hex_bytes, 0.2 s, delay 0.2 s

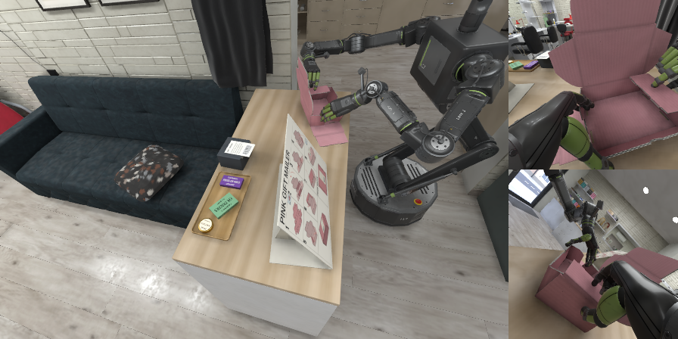R 217 684 1107, -12 84 -52, 14 -51 -85, 27, tips 15 17 124, 15 76 125, 6 43 74, -10 40 66, -21 39 60. L 279 702 918, -10 85 52, 99 2 16, 96, tips 15 18 120, 21 -97 126, 7 -98 126, -16 -109 120, -28 -101 104. Base. Camera 761, -10 75 65, 99 13 0

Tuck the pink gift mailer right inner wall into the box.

8068047FD800800800BA18008008008008008008008008008008008008008008008008008008008008000F18007E080180180980A8037F780080086180180483B81D800800800
